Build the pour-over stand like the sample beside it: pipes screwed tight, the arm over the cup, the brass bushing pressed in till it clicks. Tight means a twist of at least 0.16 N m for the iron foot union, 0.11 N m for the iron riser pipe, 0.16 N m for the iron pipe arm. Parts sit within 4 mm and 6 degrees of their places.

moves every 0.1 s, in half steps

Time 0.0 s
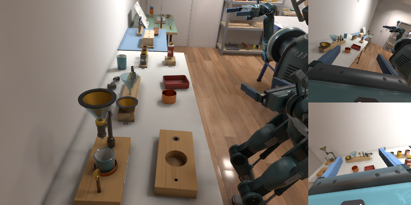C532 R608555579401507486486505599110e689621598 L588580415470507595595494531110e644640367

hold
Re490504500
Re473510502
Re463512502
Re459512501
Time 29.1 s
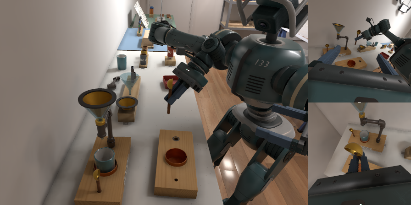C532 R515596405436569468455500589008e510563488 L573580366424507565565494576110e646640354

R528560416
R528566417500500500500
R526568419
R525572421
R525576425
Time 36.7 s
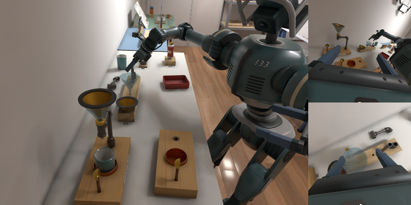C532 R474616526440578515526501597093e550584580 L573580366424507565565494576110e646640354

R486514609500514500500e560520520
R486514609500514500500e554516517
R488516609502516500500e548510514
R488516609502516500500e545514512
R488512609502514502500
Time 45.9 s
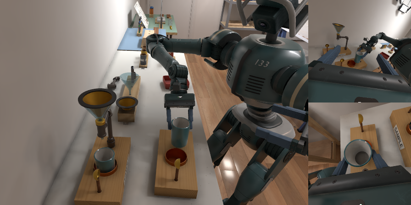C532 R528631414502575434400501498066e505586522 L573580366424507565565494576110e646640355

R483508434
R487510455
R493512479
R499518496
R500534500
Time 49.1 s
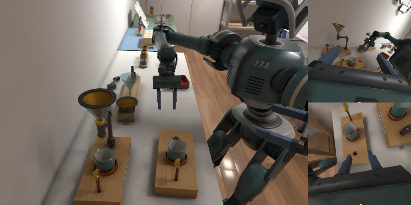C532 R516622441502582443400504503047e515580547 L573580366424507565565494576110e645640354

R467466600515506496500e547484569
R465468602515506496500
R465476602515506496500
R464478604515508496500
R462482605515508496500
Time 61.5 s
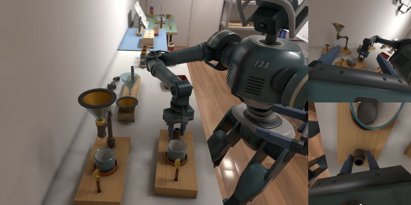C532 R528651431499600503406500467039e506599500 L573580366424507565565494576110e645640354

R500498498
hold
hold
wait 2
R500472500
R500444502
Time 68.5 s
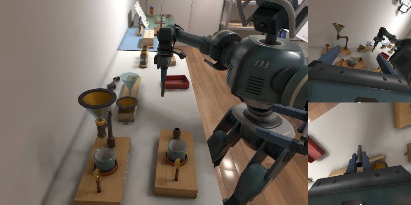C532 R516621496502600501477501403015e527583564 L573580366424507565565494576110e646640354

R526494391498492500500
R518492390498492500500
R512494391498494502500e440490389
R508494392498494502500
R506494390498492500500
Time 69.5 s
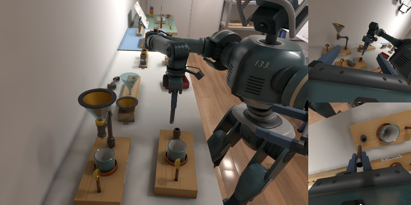C532 R523618435501600501491501400015e505576506 L573580366424507565565494576110e646640354

R500498465
hold
hold
hold
hold
hold
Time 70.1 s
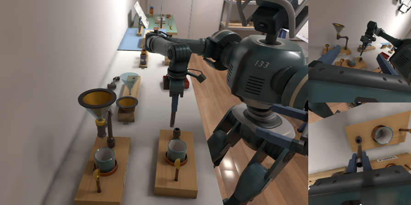C532 R523618431500600500492500400015e505576502 L573580366424507565565494576110e645640354

hold
R518508499499500496500
R535516500499500494500
R528520501
R510518500
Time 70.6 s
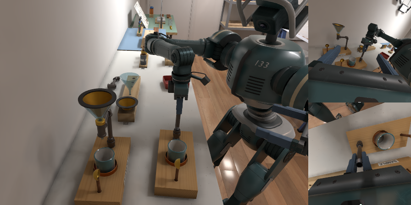C532 R528620431502600500492500400015e505578501 L573580366424507565565494576110e645640354

R500516500
R498512500
R498510500
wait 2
R498508500502500502500
R498506500501506504500
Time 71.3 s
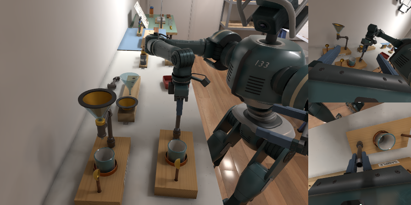C532 R528622431502600500492500400015e505579501 L573580366424507565565494576110e646640354

R498506502501546504500
R498506502504588503500
R498506502504608503500
R498506502504612503500
R498506502504612501500e502484498
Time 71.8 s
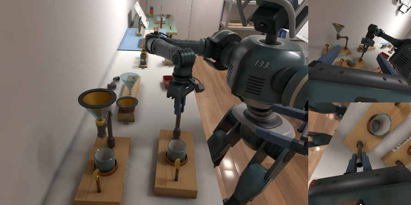C532 R528622431501600500427500431015e505577501 L573580366424507565565494576110e645640354

R498508502504612501500
R500508502504614501500
R500508502504614501500
R500508502504612499500
R500506502504604499500
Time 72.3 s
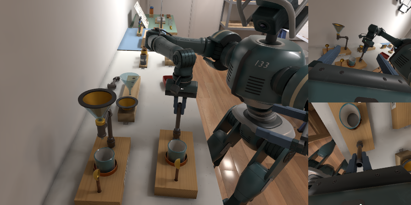C532 R528622430500600499402500518015e505574502 L573580366424507565565494576110e645640354

R500500502504566499500
R500496502
R500494502
hold
hold
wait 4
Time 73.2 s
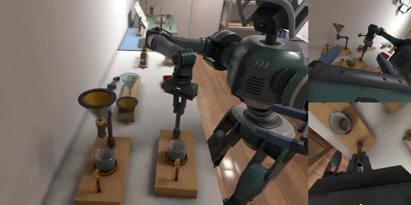C532 R528622431500600500416500554015e505573502 L573580366424507565565494576110e645640354

R502494500502502498518
R502492500
hold
R500500500500500500500
hold
hold
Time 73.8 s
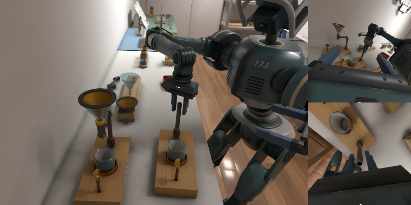C532 R528621431500600501416500554033e506572501 L573580366424507565565494576110e645640354

hold
hold
R500472500
R500442500
R498432502
R495444507502502500500
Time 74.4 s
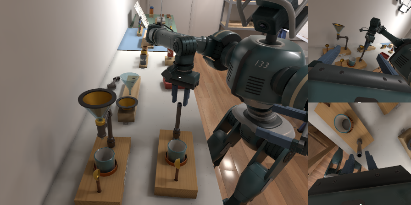C532 R528611431500600501416500554033e506568501 L573580366424507565565494576110e645640354

R481458527502512500500
R469472550502522502504
R456486572500530502500
R450496583502534502500
R447502586502536502500e509504593
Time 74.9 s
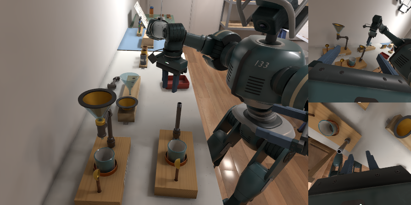C532 R518604448499600502432498573037e507566516 L573580366424507565565494576110e645640354

R447506586501538504500
R447508588501538504500
R447508588501536504500
R447506586502536502500
R447506584502536502500
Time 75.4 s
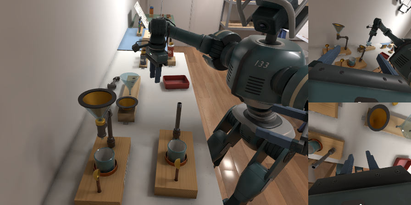C532 R504606472497600503461496592037e512570540 L573580366424507565565494576110e645640354

R447506586501538504500
R447506586501538504500
R447506586501536504500
R445506586501536504500e536510553
R445506586499536504500
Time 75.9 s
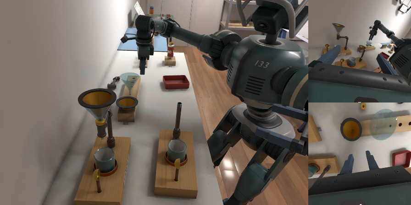C532 R491608493495600504492495600037e521574557 L573580366424507565565494576110e645640354

R447504584499536506500
R447506586501536506500
R445506586501536504500
R447506584499536504500
R450504583499536506500
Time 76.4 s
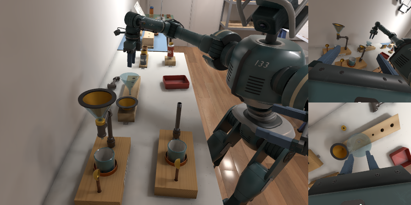C532 R475610519493600506529497596037e529578566 L573580366424507565565494576110e646640354

R458504568499528504500
R467502549499528504500
R484502526497556506500
R494504511493584507500
R489518516495570505500
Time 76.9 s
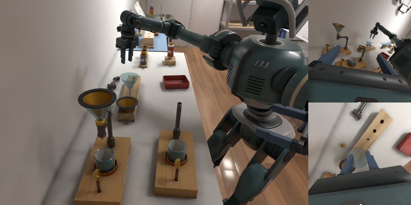C532 R470611529492599506572502569037e531579568 L573580366424507565565494576110e645640354

R478534533497544504500
R469550550499532504500
R464560557499532506500
R461564562497534506500
R461564562497534506500
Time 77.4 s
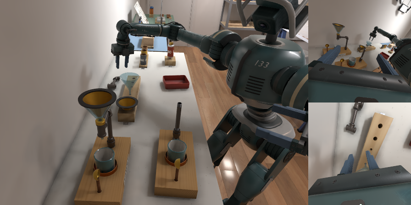C532 R461626543490599507591506542037e533582570 L573580366424507565565494576110e646640354

R462562560497534506500
R462562560497534506500
R462564560497534506500
R462562560499534506500e486502488 Le500502500
R462562560499534506500
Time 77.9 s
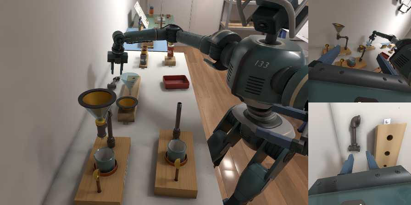C532 R452641559489599509599510514037e531584568 L573580366424507565565494576110e645640354

R464558557497532506500
R472550548497526504500
R478534535499518504500
R489516516
R497504504500502502500
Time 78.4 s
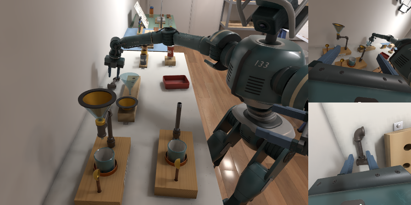C532 R445652570487599510599514493037e526587563 L573580366424507565565494576110e645640354

R500500500
hold
hold
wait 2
R500520512502504498500
R500538524504506499500
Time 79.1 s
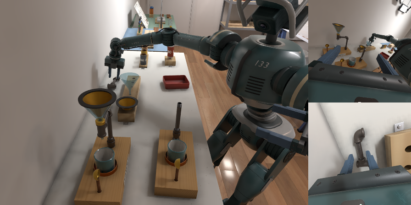C532 R445655572487599511599514492037e526587563 L573580366424507565565494576110e645640354

R498544524504504499500
R497540516
R497532508
R497524504500500500462
R498514502
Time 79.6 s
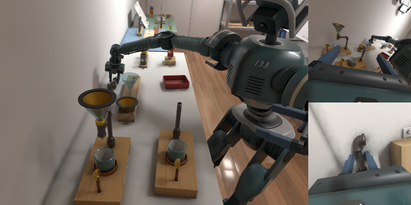C532 R444663575488598513599513491035e523591560 L573580366424507565565494576110e645640354

hold
hold
R500500500
hold
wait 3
R500474500
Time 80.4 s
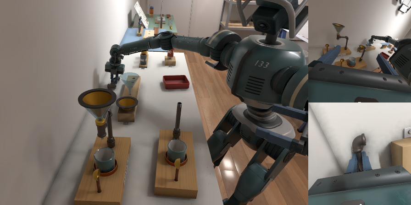C532 R444664575488598513599513491015e523591559 L573580366424507565565494576110e645640354

R503444496
R513422480493496495500
R527414462486490489500
R535412447480486487500
R543414438476484484500
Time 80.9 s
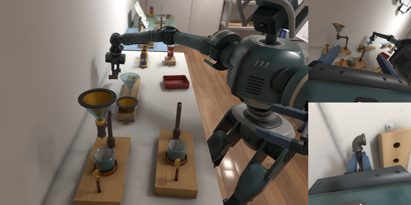C532 R449645568493600503600507496015e527585564 L573580366424507565565494576110e645640354

R546416433472484483500
R546416429470484483500
R548418431470482483500
R548418429470482485500
R551422425470482487500
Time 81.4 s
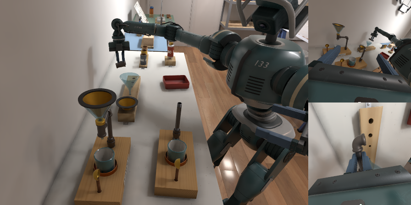C532 R461623549509597478599494512015e530582567 L573580366424507565565494576110e645640354

R554426422468482487500
R556434420468484485500
R557440416466484486500e509494506
R557448412465484488500e511494508
R560454411465484488500
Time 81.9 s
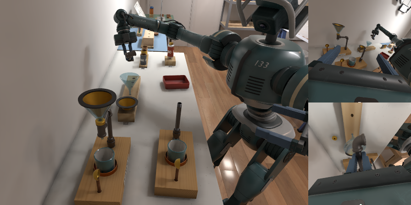C532 R476607528524585453595489529015e533580569 L573580366424507565565494576110e645640354

R564462409465484488500
R564468407463486490500
R564478405463488490500
R567484404463488492500
R567488402463488492500
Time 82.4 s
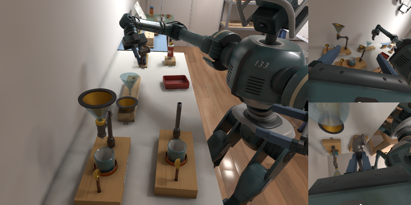C532 R491600505536567435590493543015e537582572 L573580366424507565565494576110e645640354

R567490404465488492500
R564492405465490492500
R560492409464492494500
R551492425470494495500
R538494445475494502500
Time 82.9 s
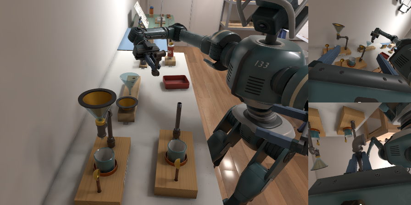C532 R508598479546541421585505553015e537584573 L573580366424507565565494576110e645640354

R519496471464482533500
R506498491452468567500
R500500498447462584500
R500498498447460588500
R500500500447460588500
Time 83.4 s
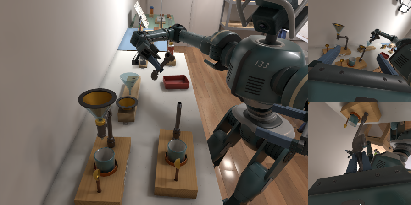C532 R511597475547536419553561558015e537585572 L573580366424507565565494576110e645640354

R503500496448464581500
R516502474457476550500e496498499
R535502449467488517500e491500494
R551504427470496499500e482504489
R559506417468496497500e473510481
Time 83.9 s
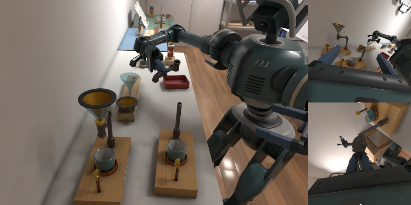C532 R517598465549524416505595530015e535585571 L573580366424507565565494576110e646640354

R561506413466496496500e466516472
R561504415464498494500e460520463
R561504415464500494500e455530452
R556504418466500496500
R546504433472500495500
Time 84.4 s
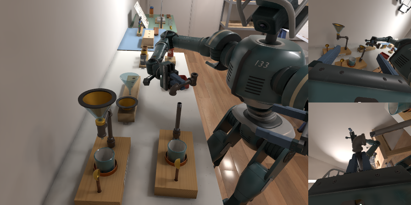C532 R533600442552496415507600499015e524592560 L573580366424507565565494576110e645640354

R535504451480500497500
R518502475490500498500
hold
R500498500
hold
hold
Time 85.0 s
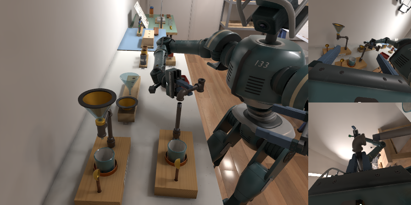C532 R538600435552487415508599490015e520597555 L573580366424507565565494576110e645640354

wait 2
R502508500500502502500
R502516502501502504500
R502518502
R500518500502500502500
R500512498
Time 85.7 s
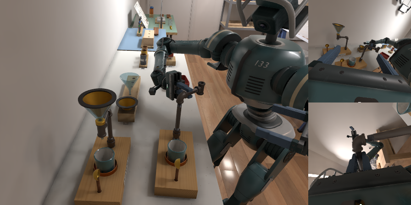C532 R538604435551489415506599491015e521598555 L573580366424507565565494576110e645640354

R500506498
R502502498
R502502498
R502502498
R500504500
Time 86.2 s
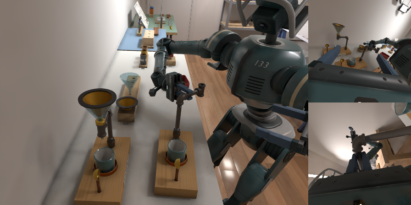C532 R538605435551489415505599491015e521599555 L573580366424507565565494576110e645640354

hold
hold
hold
R500502500500500500510
R500500500500500500508
hold
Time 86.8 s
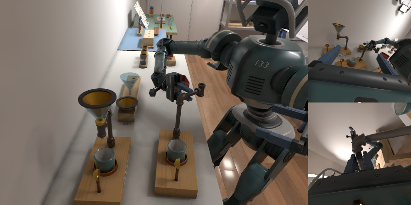C532 R538606435551489415506599491023e521599555 L573580366424507565565494576110e645640354

hold
hold
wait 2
R484504524
R470506546
R470506548504500503500
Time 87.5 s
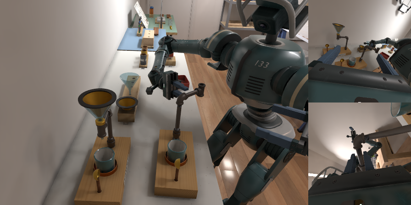C532 R535606440551489415505599491023e523598558 L573580366424507565565494576110e645640354

R480504533509500506500
R488504520518498511500
R492504513526498516476
R495502507531500519500
R495502503533502520500
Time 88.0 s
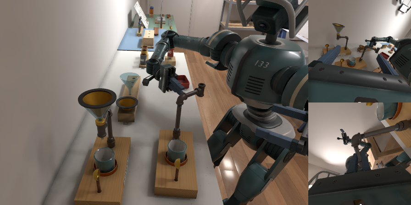C532 R531607446551515415492599513007e526591563 L573580366424507565565494576110e645640354

R498502502533500522500
R500502500533500520500
R500502500533500520500e488464488 Le498500500
R500502500533500520500
R500502500533500520500
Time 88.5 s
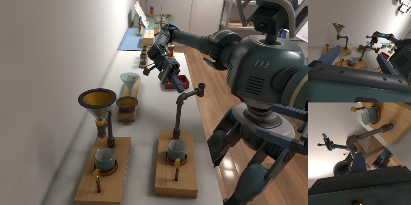C532 R531607446545548425475587542000e524582561 L573580366424507565565494576110e645640354

R500504498531500519500
R500504498533498520500
R500504500533498520500
R498502500533500520500
R498502500531500519500
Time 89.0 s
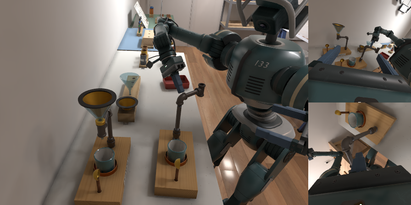C532 R531608446534576445461565565000e518572552 L573580366424507565565494576110e645640354

R498502500531500521500
R498504500533500522500
R498504500533500520500e487446443
R498502500533500520500
R498500500533500520500
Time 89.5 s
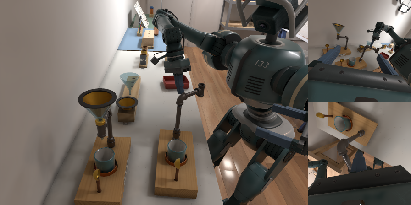C532 R530608445518594471451534580000e514559538 L573580366424507565565494576110e645640354

R498500500533500520500
R500502500531500519500
R498502500529500519500
R498500500526500516500
R498500500518500511500
